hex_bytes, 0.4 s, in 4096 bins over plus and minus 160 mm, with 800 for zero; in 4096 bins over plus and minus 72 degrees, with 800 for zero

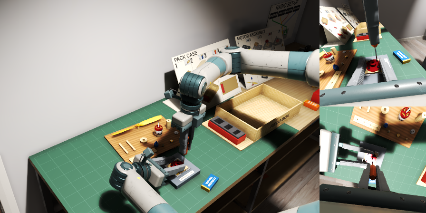R 124 712 806, 0 100 0, 67 0 74, 17. L 99 787 802, 70 37 61, 66 0 -75, 45. Base. Camera 835, 3 56 83, 100 -5 0

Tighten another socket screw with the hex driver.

7FE8018018037FBC41FFF800800800800800800A6C800800800
